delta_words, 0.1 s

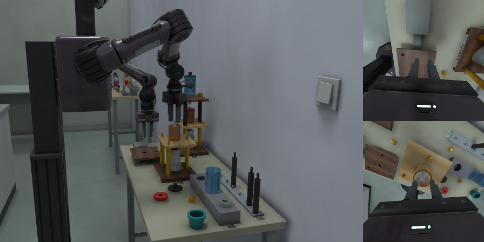R -28 343 1463, -1 100 0, 71 0 -71, 33. L -171 490 1730, 1 100 0, 96 -1 27, 22. Base. Camera 602, 0 23 97, 100 -1 0

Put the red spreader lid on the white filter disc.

R left 7 up 15 near 27 cw 2 open 33 L right 0 B500500500
